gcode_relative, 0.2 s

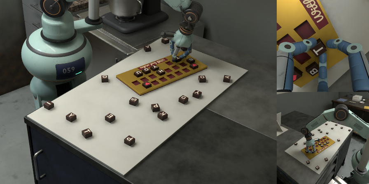R 365 401 961, -29 -3 -96, -54 83 14, 26, tips 0 -23 146, 15 8 145, -20 12 146. Base. Camera 1744 -713 1962, -69 46 -56, 54 84 3

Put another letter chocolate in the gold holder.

G91 G1 X0.0 Y0.0 Z0.0 A0.0 B0.0 C0.0 S28.7
M100 (thumb) 0.0 -4.1 0.6
M100 (index) 2.2 1.5 0.0
M100 (middle) -3.6 4.1 0.6
